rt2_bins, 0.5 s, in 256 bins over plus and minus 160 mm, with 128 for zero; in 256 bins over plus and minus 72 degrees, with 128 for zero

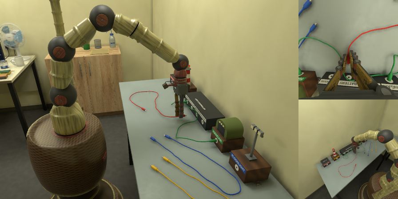R 606 133 842, 5 -11 -99, -32 94 -12, 10. Base. Camera 585 -881 1452, -13 88 -46, 99 14 -1

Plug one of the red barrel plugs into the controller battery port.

0 136 131 127 128 128 128 255 128 128 128
